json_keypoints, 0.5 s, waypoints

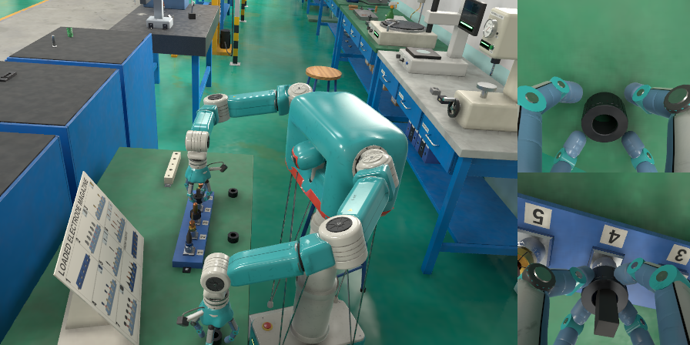R 465 -102 76, -1 1 -100, 73 68 1, 28, tips 0 -20 121, 21 0 122, 0 22 122, -21 0 122. L 529 433 19, 1 -1 -100, 88 -47 1, 49, tips 0 31 123, 32 0 123, 0 -31 123, -32 0 123. Base. Camera 706 1149 936, -29 -81 -51, -95 30 7
{"right": {"points": [466.0, -103.4, 195.9, 447.7, -118.1, 75.8, 483.1, -85.4, 76.1], "thumb": [0.0, -19.5, 121.5], "index": [20.6, 0.0, 121.9], "middle": [0.0, 22.1, 122.0], "ring": [-21.3, 0.0, 122.2]}, "left": {"points": [527.6, 433.5, 138.9, 559.5, 416.3, 19.4, 498.2, 449.0, 18.5], "thumb": [0.0, 31.3, 122.9], "index": [31.8, 0.0, 122.9], "middle": [0.0, -31.5, 122.8], "ring": [-31.7, 0.0, 122.6]}, "base": [0.0, 0.0, 0.000]}

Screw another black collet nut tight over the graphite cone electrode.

{"right": {"points": [465.5, -103.6, 185.7, 452.7, -113.2, 65.6, 477.2, -90.6, 65.9], "thumb": [0.0, 7.4, 103.5], "index": [-13.4, 0.0, 98.9], "middle": [0.0, -14.9, 95.0], "ring": [12.6, 0.0, 100.2]}, "left": {"points": [527.6, 433.5, 138.9, 559.6, 416.2, 19.3, 498.0, 449.1, 18.4], "thumb": [0.0, 31.9, 123.0], "index": [31.8, 0.0, 122.8], "middle": [0.0, -31.7, 122.9], "ring": [-32.0, 0.0, 122.7]}}
